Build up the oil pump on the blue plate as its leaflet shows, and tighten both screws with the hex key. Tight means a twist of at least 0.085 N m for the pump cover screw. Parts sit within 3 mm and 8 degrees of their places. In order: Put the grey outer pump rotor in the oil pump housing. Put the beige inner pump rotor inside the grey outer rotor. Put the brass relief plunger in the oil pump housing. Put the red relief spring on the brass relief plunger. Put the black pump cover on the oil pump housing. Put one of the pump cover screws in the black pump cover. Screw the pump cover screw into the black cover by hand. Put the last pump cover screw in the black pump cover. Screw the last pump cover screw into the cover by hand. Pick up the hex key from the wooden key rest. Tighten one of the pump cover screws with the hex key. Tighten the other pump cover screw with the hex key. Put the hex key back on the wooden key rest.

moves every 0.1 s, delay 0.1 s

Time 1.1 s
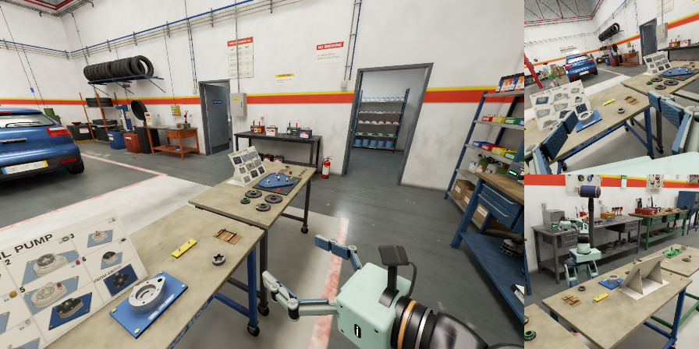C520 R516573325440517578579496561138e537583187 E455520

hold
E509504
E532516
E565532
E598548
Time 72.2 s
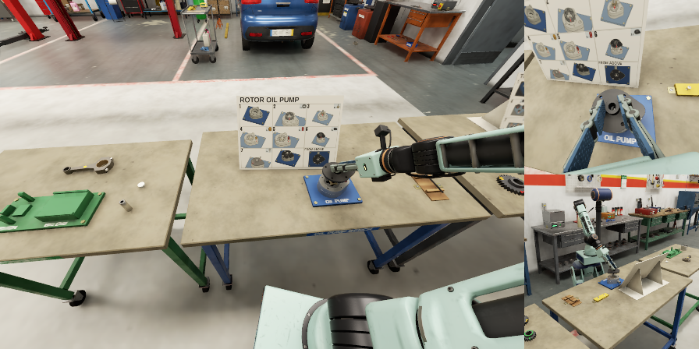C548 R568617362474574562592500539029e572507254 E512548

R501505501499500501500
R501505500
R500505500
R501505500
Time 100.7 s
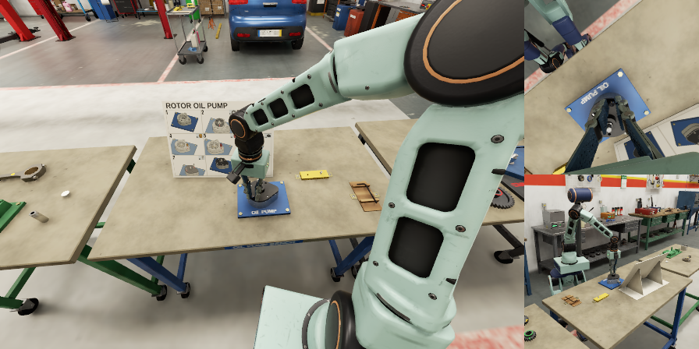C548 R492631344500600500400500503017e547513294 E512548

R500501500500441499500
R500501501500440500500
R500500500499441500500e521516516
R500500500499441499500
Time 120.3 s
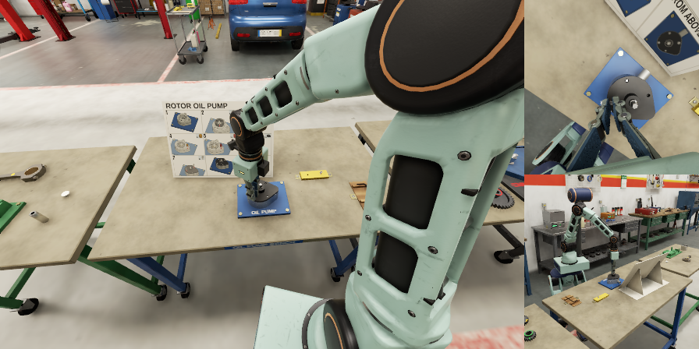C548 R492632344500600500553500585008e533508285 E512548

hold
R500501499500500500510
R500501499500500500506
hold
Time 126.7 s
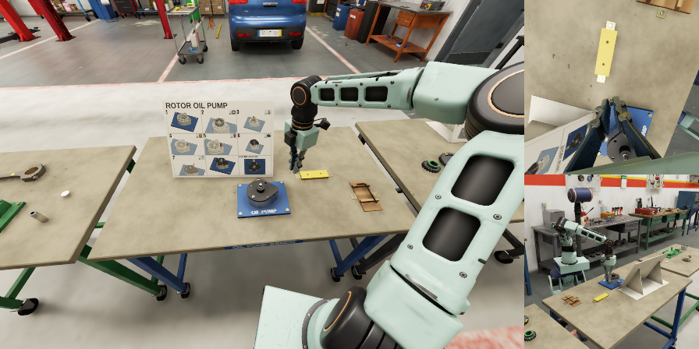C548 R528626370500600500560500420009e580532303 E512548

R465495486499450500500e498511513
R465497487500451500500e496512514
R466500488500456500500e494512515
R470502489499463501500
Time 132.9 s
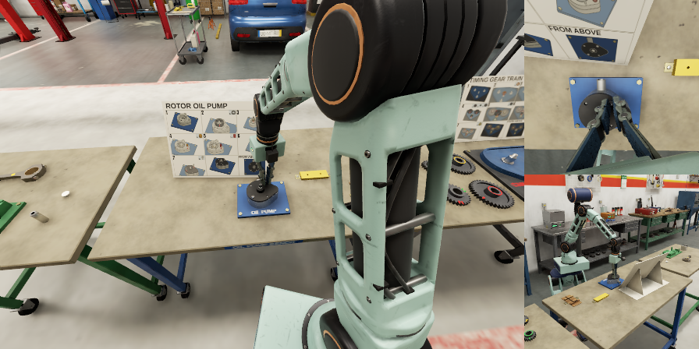C548 R504631360499600499595501531009e522512290 E512548

R497502502500509499500
hold
R497502502501500500500
hold
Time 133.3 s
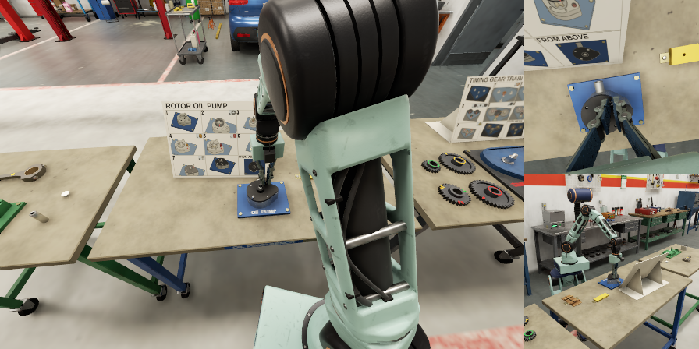C548 R504631361500600499598500519009e512513287 E512548

hold
R499501502500498500510e496501499
R499501502501493501505e495501498
R499500502501473501500
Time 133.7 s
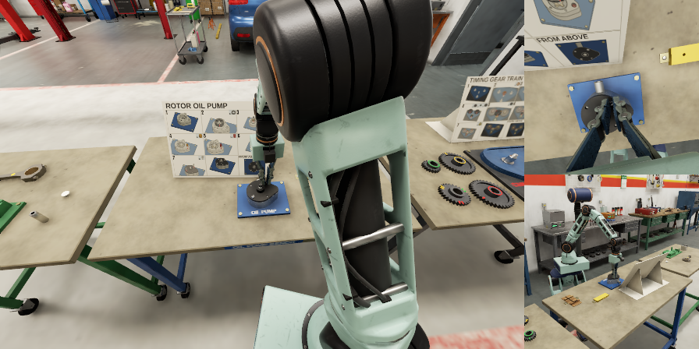C548 R504631361500600500598500522015e511513286 E512548

R501500499500451500500
R501500500500442500500
R500500500501441500500
R500500500501440501500
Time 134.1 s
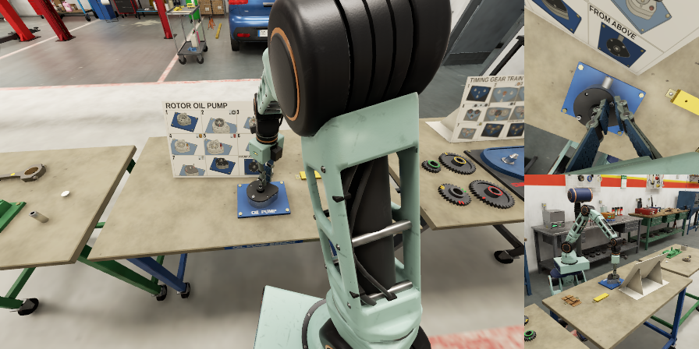C548 R504631361500600500561500579014e514513287 E512548

R500500499500441501500
R500500500500440500500
R500500500500440500500
R500500499500441500500
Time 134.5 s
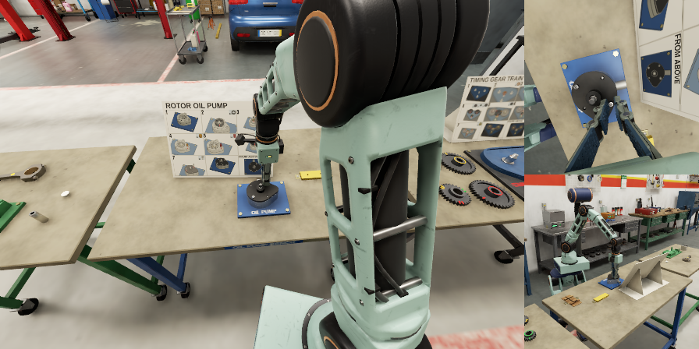C548 R503631361500600500477500597014e519512289 E512548

R500500500500440500500
R500500500500440501500
R500500500500440501500
R500500500500441500500
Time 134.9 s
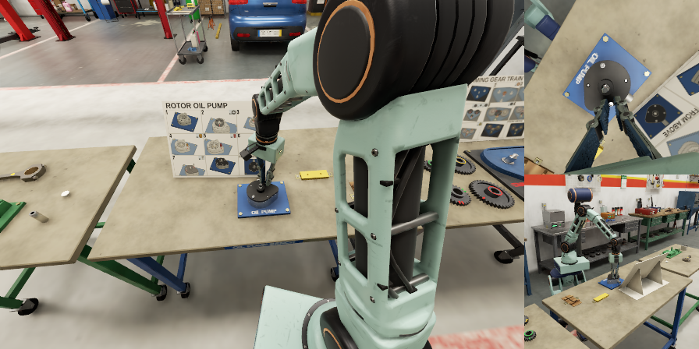C548 R503631360500600500410500543014e524512290 E512548

R499500500501440500500
R499501500500440500500
R500500499500441500500
R500500499500441500500
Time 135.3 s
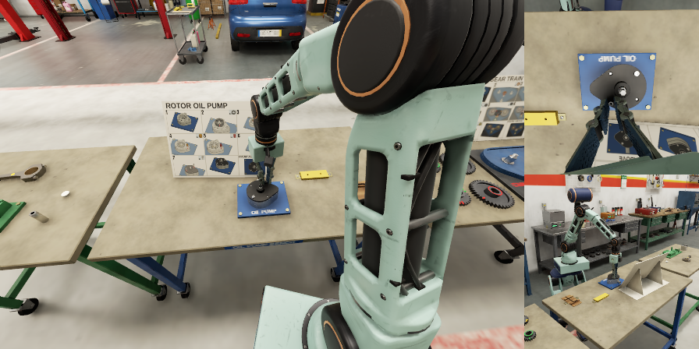C548 R503631361500600500410500456014e528512291 E512548

R501500498499440500500
R500500500500441500500
R500502499500440500500
R500501499500440500500
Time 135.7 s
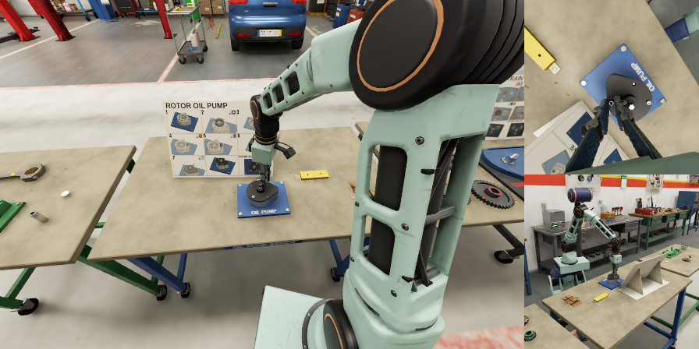C548 R503631360500600500488500401014e534512293 E512548

R500500499500440500500
R501501499500440500500
R500501499500440500500
R500500500500440500500
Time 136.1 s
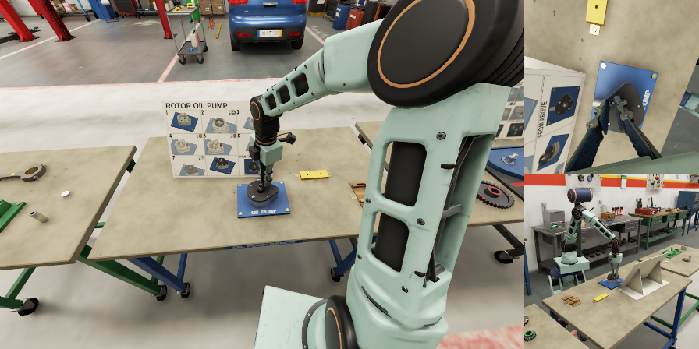C548 R503632360500600500562501422014e538513295 E512548

R500500499500441500500
R500500499500440500500
R499500500500444500500
R500500501500465500500
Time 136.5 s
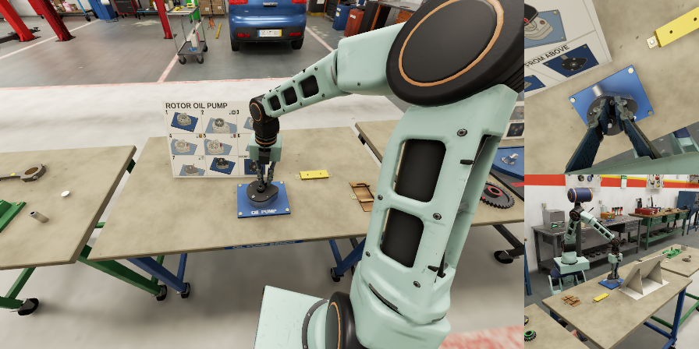C548 R503632359500600500600500499014e545515297 E512548

R500500501500487500500
hold
hold
R500500500500502500486
R501500500500506500500
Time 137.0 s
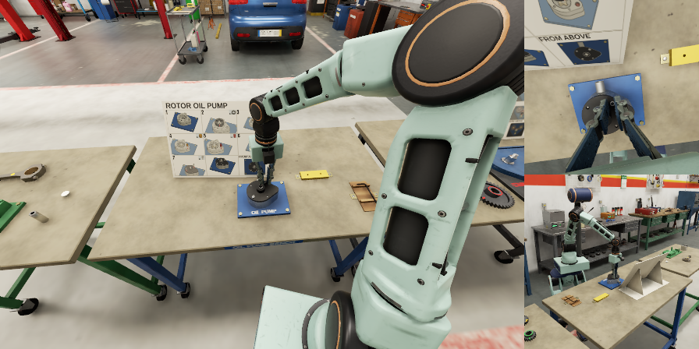C548 R503632360500600500598500520014e547516298 E512548

R501499500500526500500
R500499500500548500500
R500499500500557500500
R500499500500559500500
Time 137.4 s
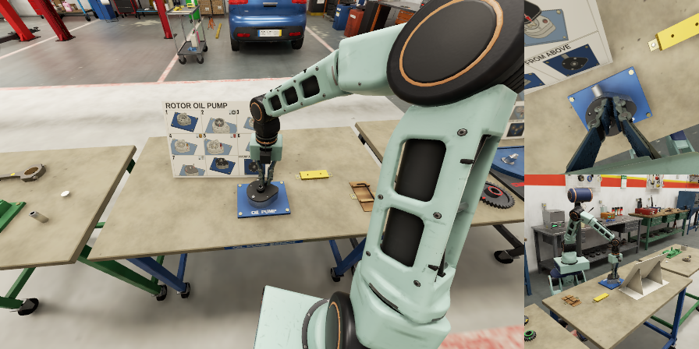C548 R503632360500600500596500471009e543514296 E512548

R500499500500560500500
R500499500500560500500
R500499500500560500500
R500499500500559500500
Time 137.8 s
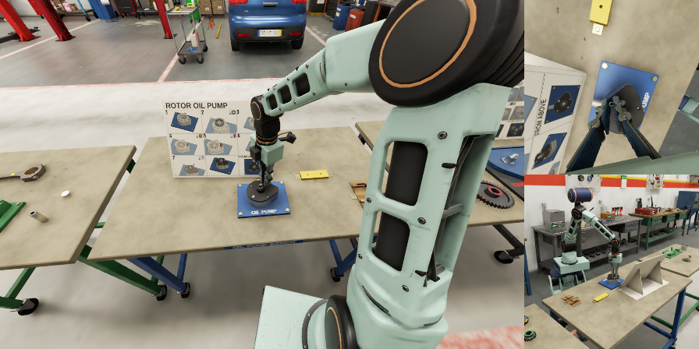C548 R503632360500600500537500407009e537513294 E512548

R501499500500559500500
R501499500500559500500
R501499500500559499500
R501498500500560499500
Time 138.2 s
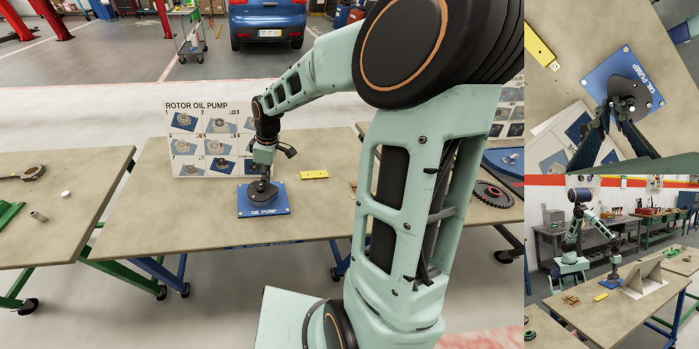C548 R503632360500600500452500413009e532512292 E512548

R501498500500560500500
R501498500500560500500
R501498500500560500500
R501498500500560500500
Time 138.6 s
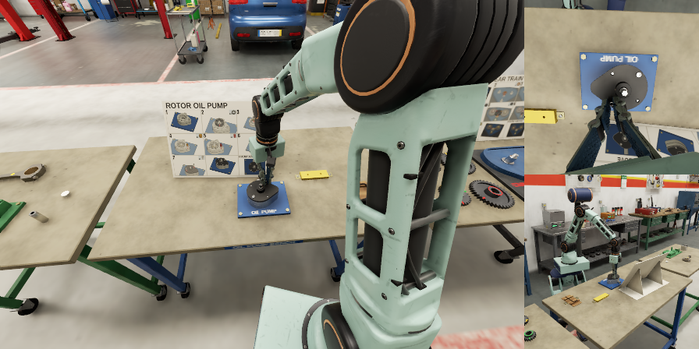C548 R504632360500600500401500484009e527511291 E512548

R501498500500559500500
R501498500499560500500
R501498500499560500500
R501498500500559499500
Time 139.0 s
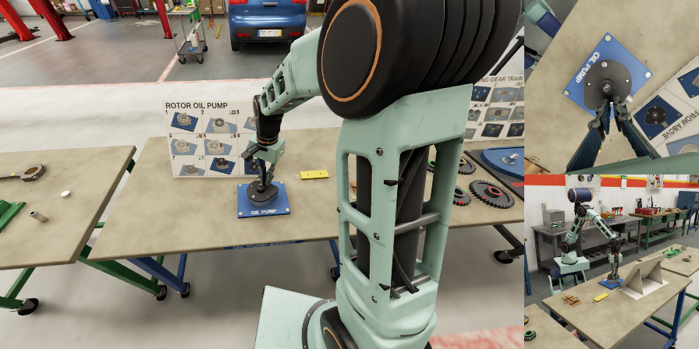C548 R504632360500600499426500567009e523512290 E512548

R501498500500559499500
R501498501500559499500
R501498501500560499500
R501498501500560499500
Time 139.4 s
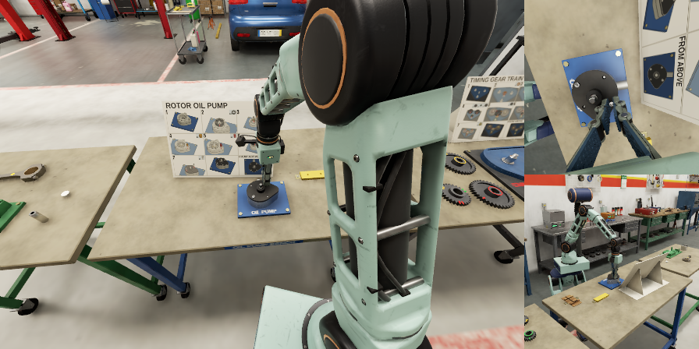C548 R504632360500600500494500600009e520512289 E512548

R501498501500559500500
R501499501500559499500
R501499502499560499500
R501499502499556499500e482504497
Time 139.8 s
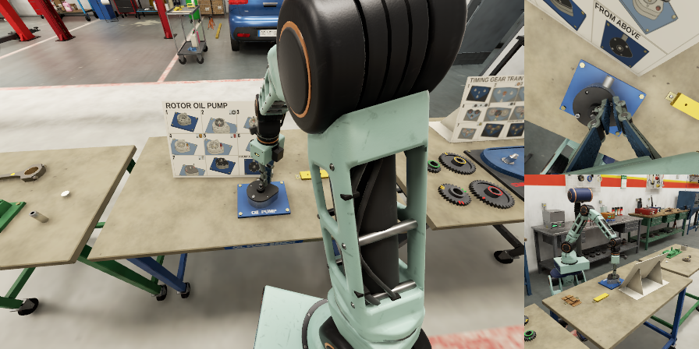C548 R504631360500600500574500567009e515513287 E512548

R501499502500535499500
hold
R501499502501502500500
hold
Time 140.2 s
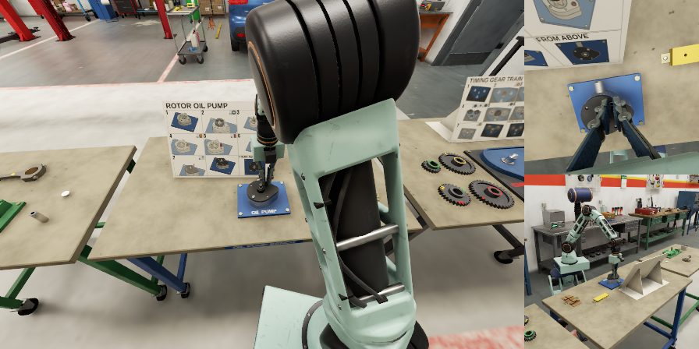C548 R504632360500600499598500519009e510514287 E512548

hold
R500499501501498500510e497500498
R500499500501493500505e494501497
R500499499500473500500
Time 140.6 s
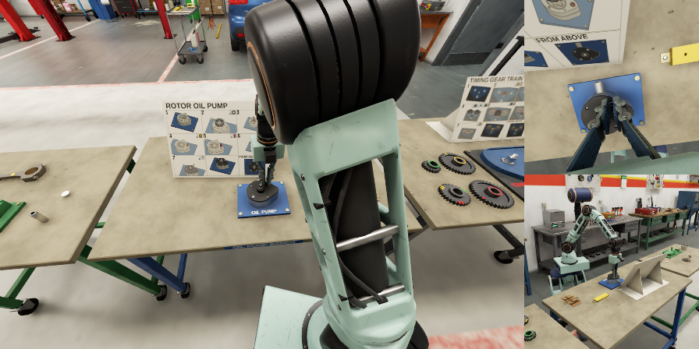C548 R504631361499600500598501519010e509514286 E512548

R499501499500452500500
R500500500501442500500
R500500500501440500500
R500500500500440500500
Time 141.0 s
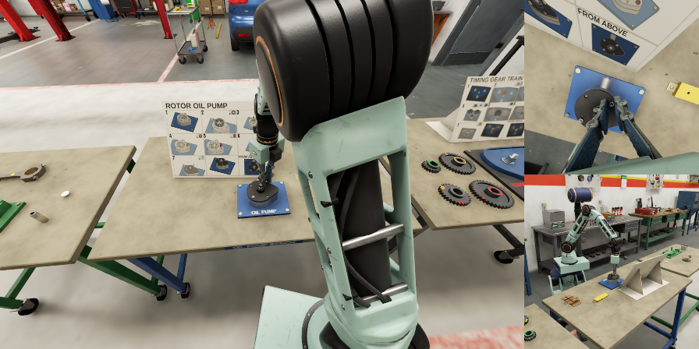C548 R504631361500600500561500579014e513513287 E512548

R500500500500441501500
R500499500500440501500
R500500500501440500500
R500500500501441500500
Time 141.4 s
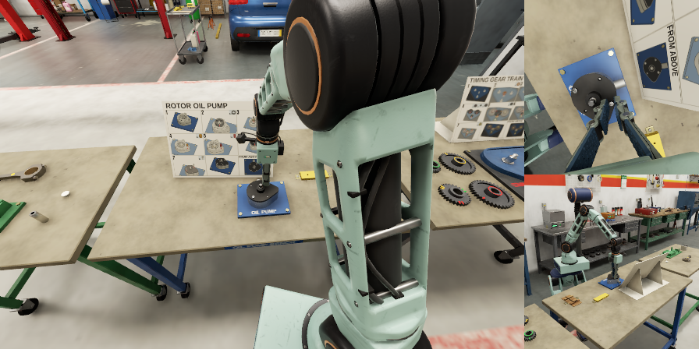C548 R504631361500600500476500597014e518512288 E512548

R500500500500441500500
R500500500500441500500
R500500500500440500500
R500500500500440500500
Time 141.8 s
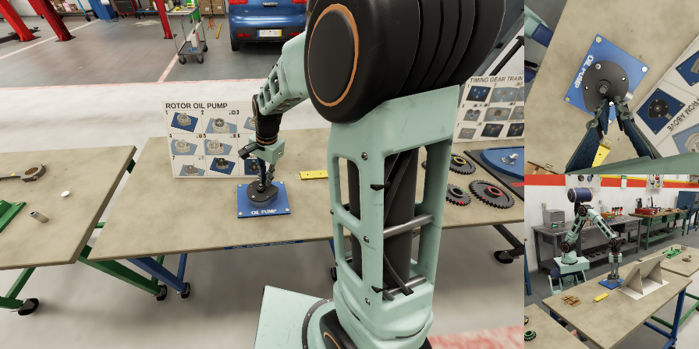C548 R504631360501600500415500553014e522512289 E512548

R500500500500441500500
R500500500500441500500
R500500500500440500500
R500500499499441500500
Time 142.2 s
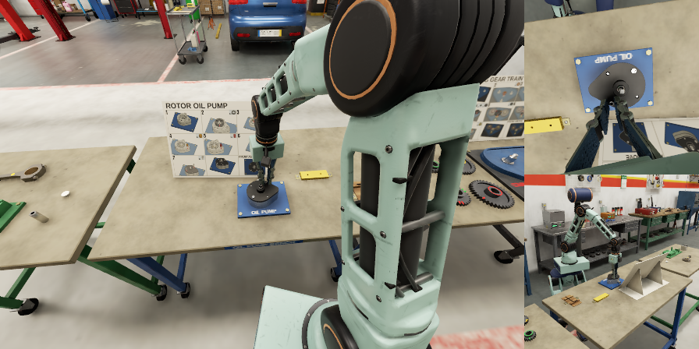C548 R503631360500600501406501466014e527511291 E512548

R500500499499440500500
R500500500500440500500
R500500500500440500500
R500500500500440500500
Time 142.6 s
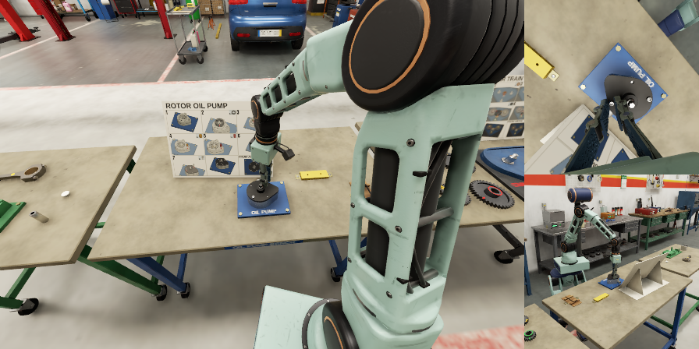C548 R503631360500600500467500406014e532512292 E512548

R500500500500440500500
R500500500500441500500
R500500500500440500500
R500500500500440500500
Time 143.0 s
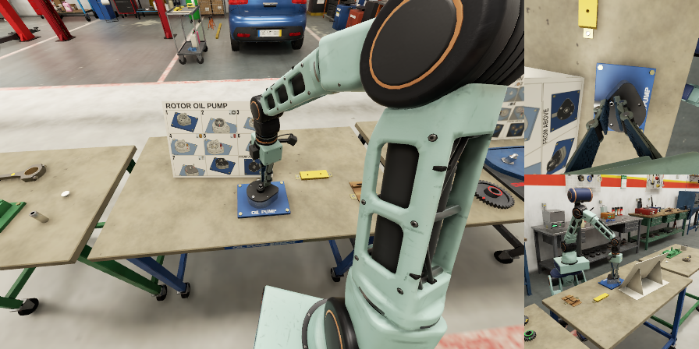C548 R503631360500600500553500415014e537513294 E512548

R500500499499441500500
R500501499499441500500
R500501500500445500500
R500500500500465500500
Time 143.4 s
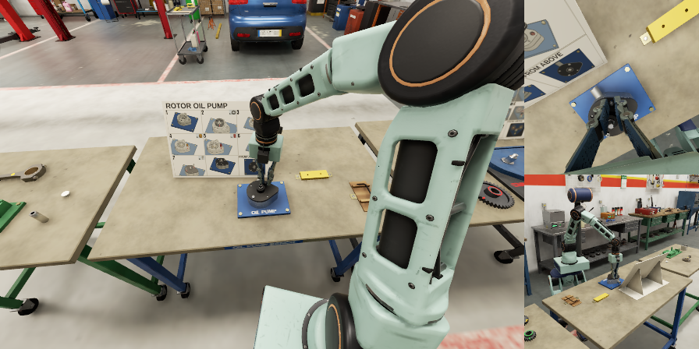C548 R503632360500600500600500499014e544515297 E512548

hold
hold
hold
R500500500500501500486
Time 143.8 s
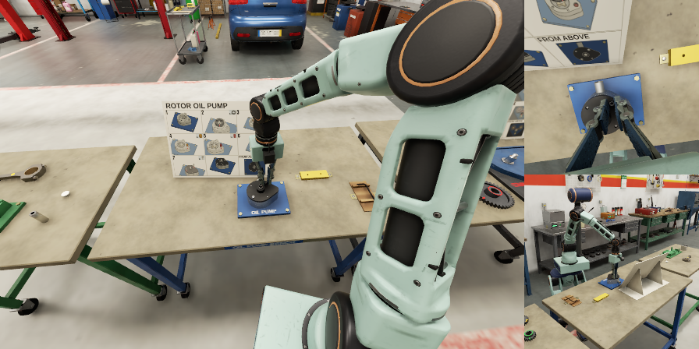C548 R503632360500600500598500520014e545515298 E512548

R500500500500506500500
R500500500500525500500
R500499500500545500500
R500499500500554500500
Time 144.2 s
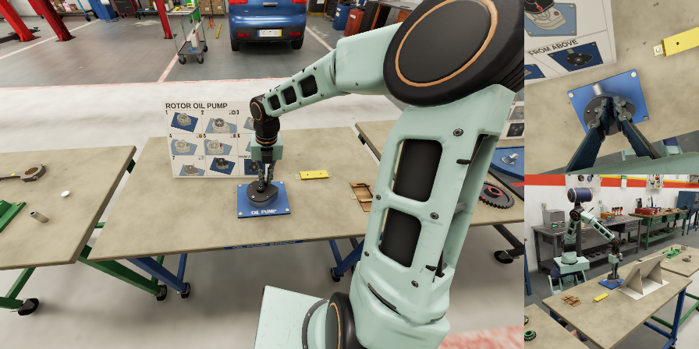C548 R503632360500600500599500484009e543514297 E512548

R500499500501556500500
R500499500501557500500
R500499500500556500500
R500499500500556500500
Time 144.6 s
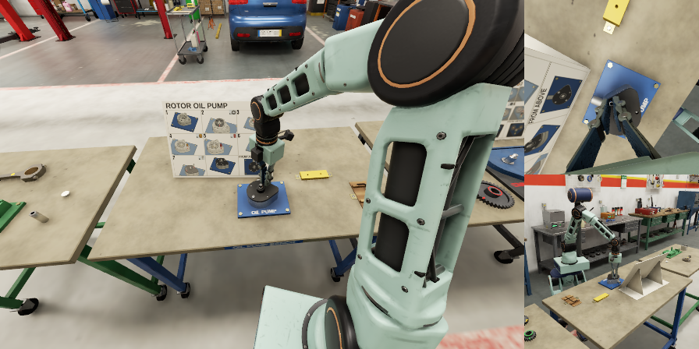C548 R503632360500600500562500421009e539513295 E512548

R500499500500556500500
R501499500500555500500
R501499499500555500500
R501499499500557500500
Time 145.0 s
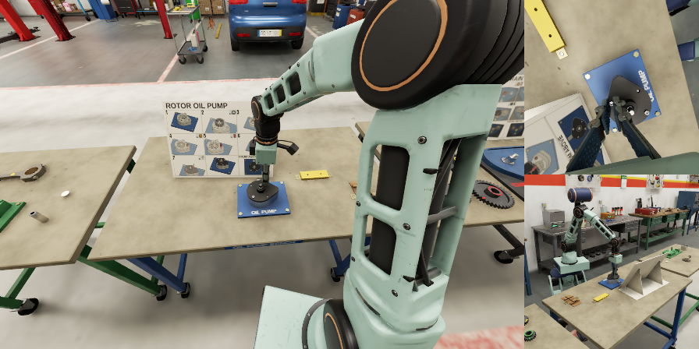C548 R503632360500600500483500401009e534512293 E512548

R501499499500557500500
R501499499499557500500
R501499499499556500500
R500499499499556500500
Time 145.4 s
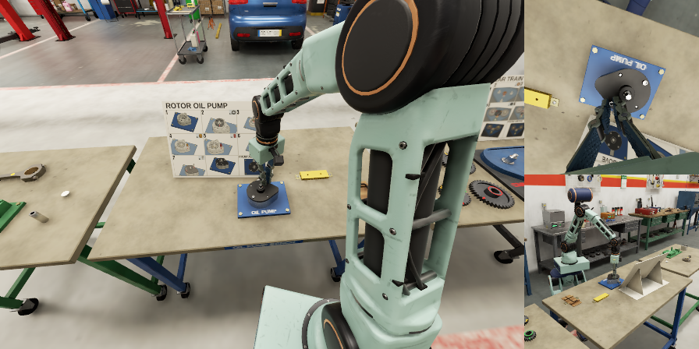C548 R503632360500600500410500457009e528511291 E512548

R500499499499556500500
R500499499499556500500
R500499499500555499500
R500499499500556499500
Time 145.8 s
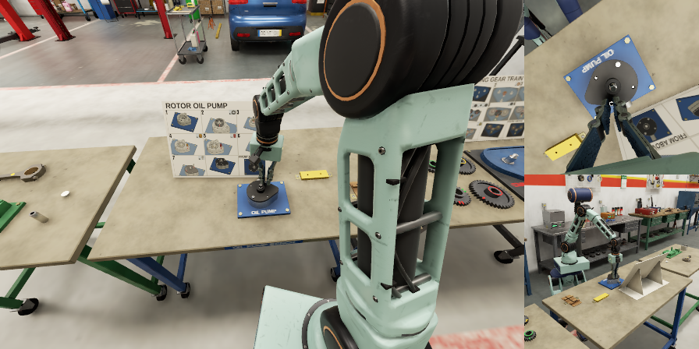C548 R504632360500600500404500529009e525512290 E512548

R500499499499556500500
R500499499499557500500
R500499499500556500500
R500499499500556500500
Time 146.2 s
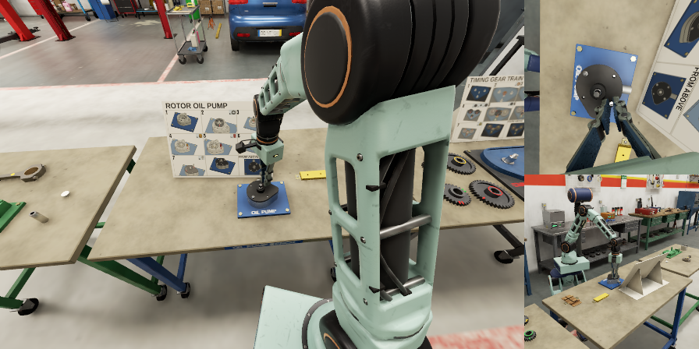C548 R504632360500600500468500595009e520512289 E512548

R500499499499556500500
R500499499499556499500e485502496
R500499500499556499500
R500499500499556499500
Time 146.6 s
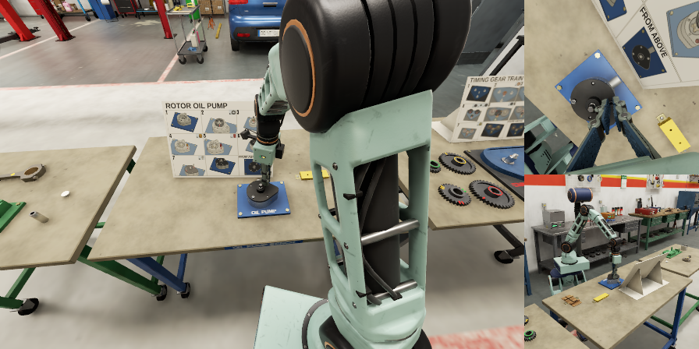C548 R504631360500600500550500587009e514513287 E512548

R500499500500556500500
R500499500500556500500
R500499500499552499500e480505496
R500499500499532499500
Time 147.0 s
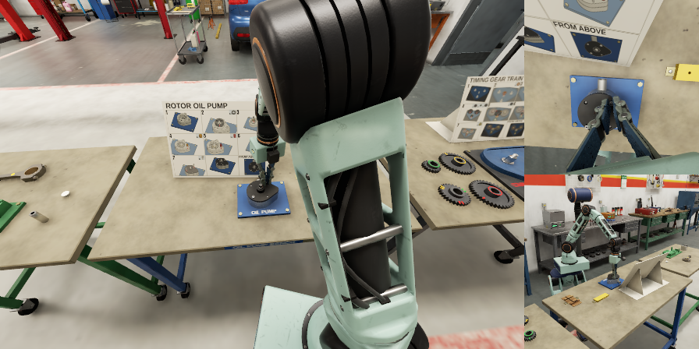C548 R504631360499600500595501532008e510513286 E512548

R500499500500512499500
hold
hold
hold
hold
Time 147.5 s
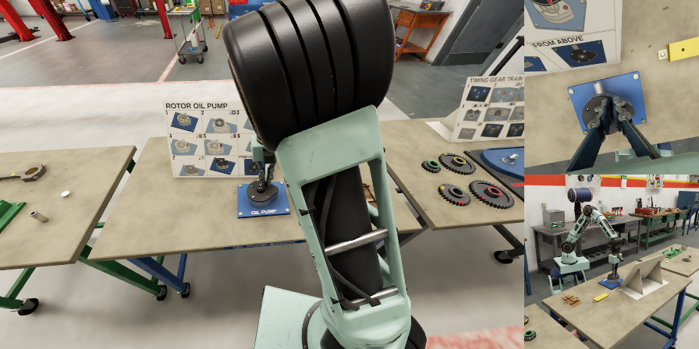C548 R504631360500600500599500513008e506515285 E512548

hold
R501498500
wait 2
R500498500500499500510e496501498
R500497500500494500505e493502497
R500497500500475500500
R500499500500455501500
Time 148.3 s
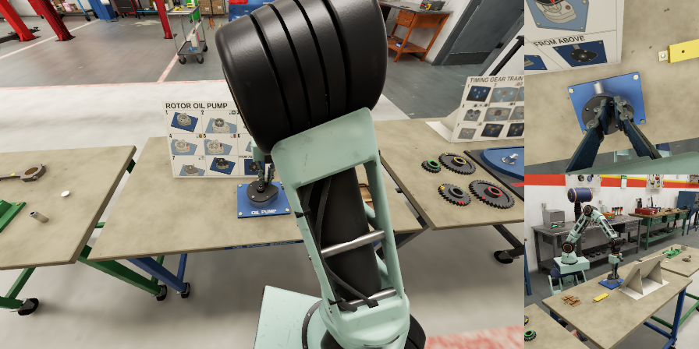C548 R504630360500600500598500522014e506515285 E512548

R501500501501446501500
R501500499501444500500
R500500500501444500500
R500500500500444500500
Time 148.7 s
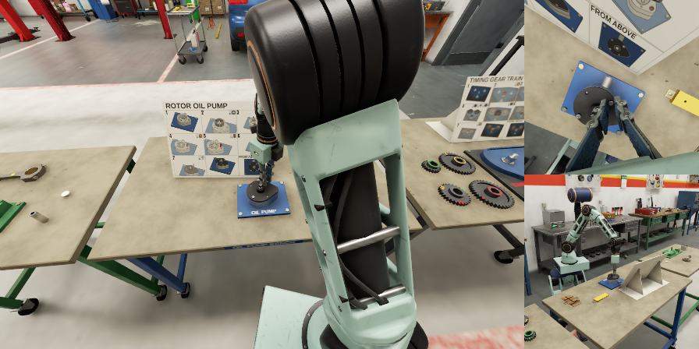C548 R504630361500600500553500585014e512513286 E512548

R500500500500444501500
R499499500500444501500
R500500500500444500500
R500500500501444500500
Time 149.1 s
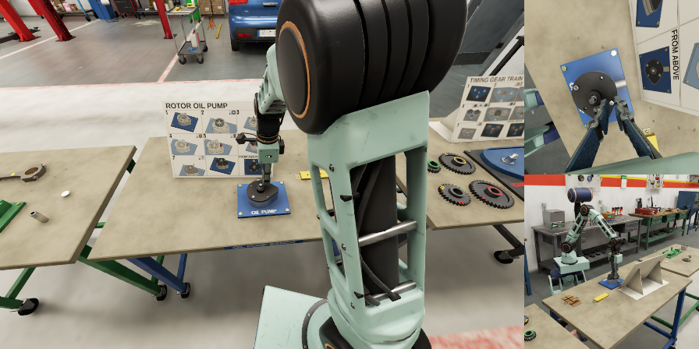C548 R504631360500600500482500598014e516512288 E512548

R500500500500444501500
R500500500500444500500
R500500500500444500500
R500500499500444500500
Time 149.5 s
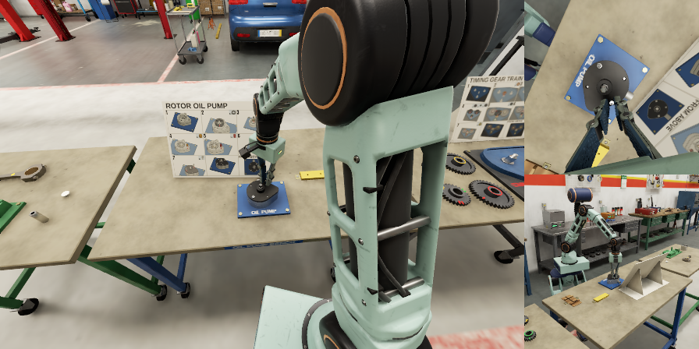C548 R504631360500600500414500552014e520512289 E512548

R500500500500444501500
R500500500500444501500
R500500500500444500500
R500500500500444500500
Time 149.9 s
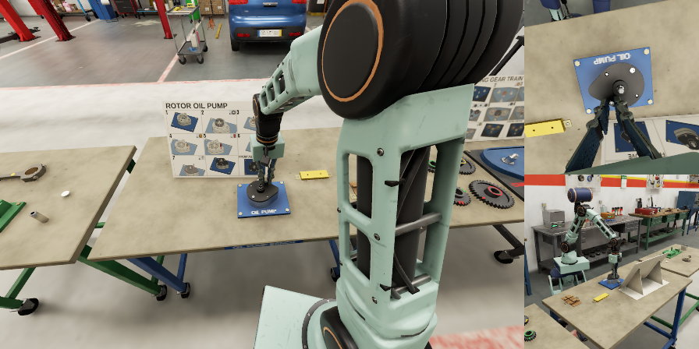C548 R504631360500600500404500470014e525511290 E512548

R500500500500444500500
R500500500500443500500
R500500500500444500500
R500500500500444500500
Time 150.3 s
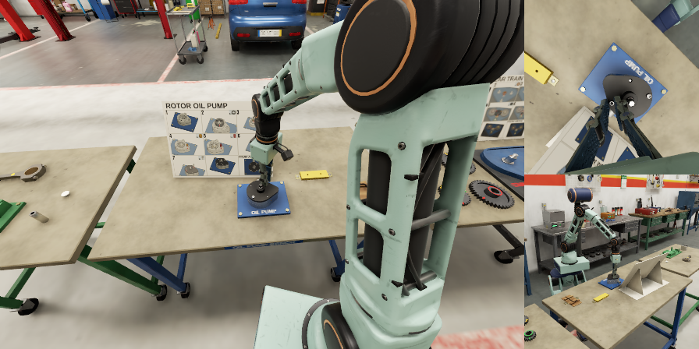C548 R503631360500600500469500405014e531512292 E512548

R500500500500444500500
R500500500500444500500
R500500500500444500500
R500500500500443500500
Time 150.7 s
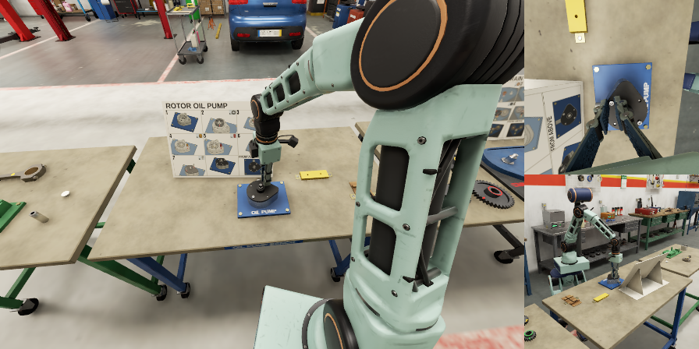C548 R503631360500600500540500408014e534512293 E512548

R500500499500444500500
R500500499500444500500
R500500499499445500500
R500500500499448500500
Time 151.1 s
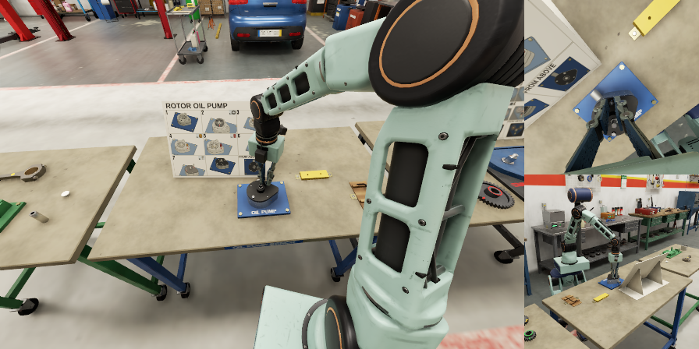C548 R503631360500600500598500480014e541513295 E512548

R500501501500468501500
R500500500500488500500
R500500499500498500500
R499500500
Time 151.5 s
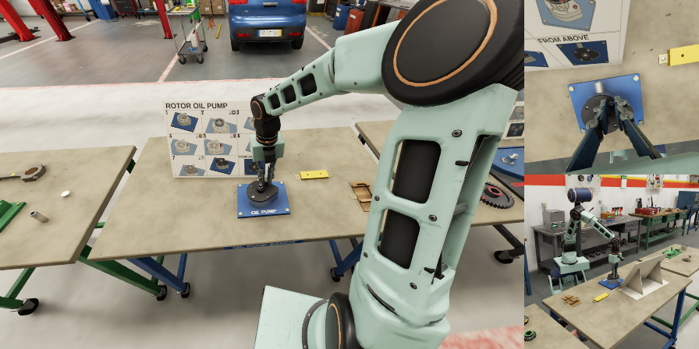C548 R503631360500600500598500520014e543514296 E512548

R500500500500501500486
R500501500500502500500
R500502500500506500500
R500502500500525500500
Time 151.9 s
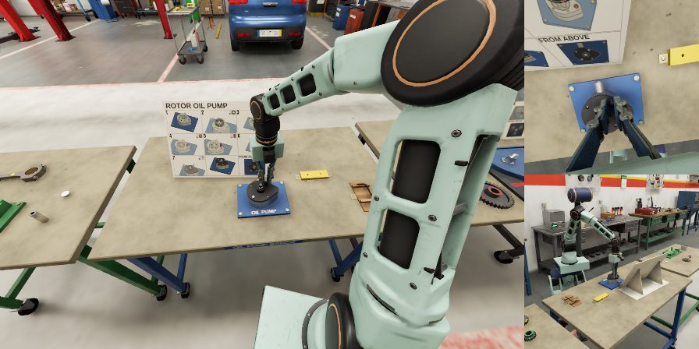C548 R503631360500600500598500519009e543514296 E512548

R500502500500545500500
R500502500500555500500
R500502500500557500500
R500502500500557500500
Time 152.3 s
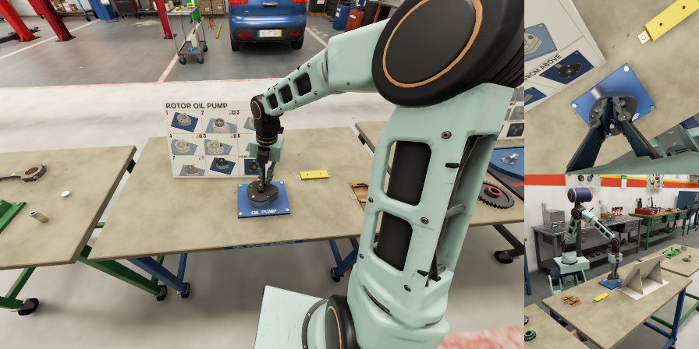C548 R503631360500600500589500454008e538513295 E512548

R500502500500557500500
R500502500500558500500e485498495
R500502500500557500500
R501502500500557500500
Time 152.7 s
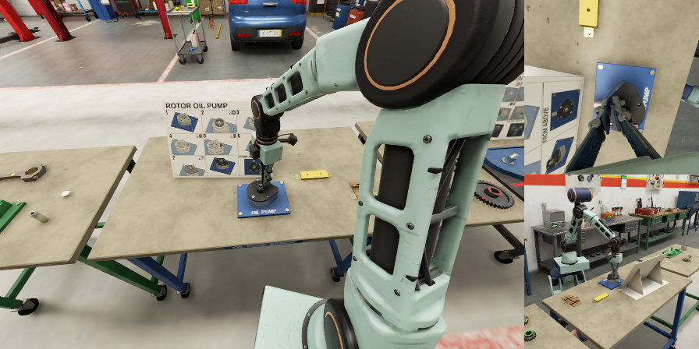C548 R503631360500600500535501406008e534512293 E512548

R501501499499557500500
R501501499499558500500
R501501499499557500500
R500501499499556499500
